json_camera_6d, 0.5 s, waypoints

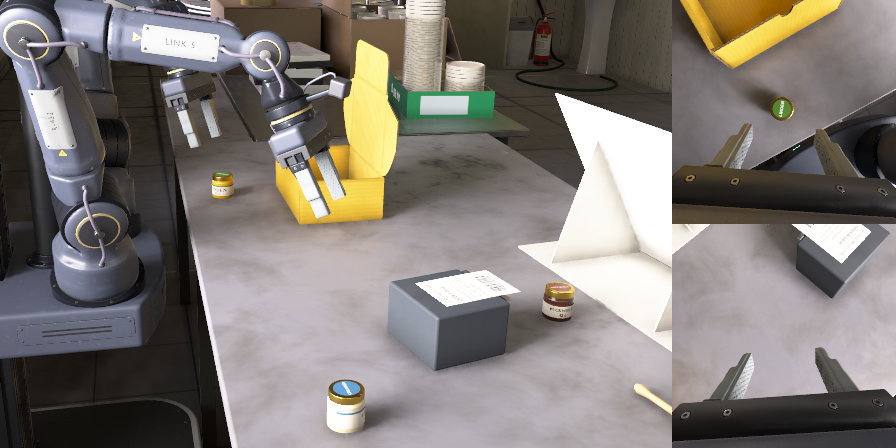R -10 -36 1226, 40 89 22, -28 34 -90, 72. L -254 -171 1640, 27 93 25, -35 34 -88, 72. Base. Camera 532, 2 -94 -35
{"right": {"position": [-0.010, -0.036, 1.226], "rotation": [0.876, -0.296, -0.380, -0.276, 0.340, -0.899], "gripper": 0.072}, "left": {"position": [-0.254, -0.171, 1.640], "rotation": [0.898, -0.150, -0.414, -0.348, 0.336, -0.875], "gripper": 0.072}, "base": [0.000, 0.000, 0.000]}

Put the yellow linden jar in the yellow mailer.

{"right": {"position": [-0.012, 0.050, 1.033], "rotation": [0.723, -0.180, -0.667, -0.617, 0.265, -0.741], "gripper": 0.072}, "left": {"position": [-0.254, -0.171, 1.640], "rotation": [0.899, -0.148, -0.413, -0.347, 0.335, -0.876], "gripper": 0.072}, "base": [0.000, 0.000, -0.001]}
